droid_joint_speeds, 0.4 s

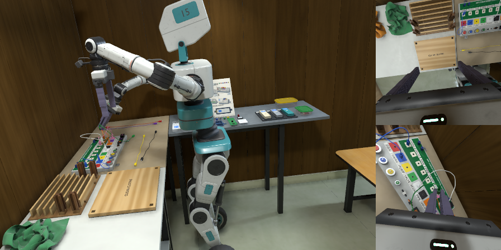R joints 85 32 -90 99 54 -69 17, 610 -94 962, 58 11 -81, 69 -59 41, 11. L joints 137 61 -108 91 -67 113 -149, 410 379 1189, 0 0 -100, 0 -100 0, 128. Torso joints 380. Base. Camera 100 1493 1481, -1 -94 -34, -99 5 -10

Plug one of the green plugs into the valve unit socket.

[-0.64, -0.36, 0.12, -0.03, -0.92, 0.13, 1.64, 0.95, -0.01, 0.01, 0.00, 0.02, -0.01, -0.01, 0.00, 0.00, 0.007, 0.000, 0.000, 0.000]
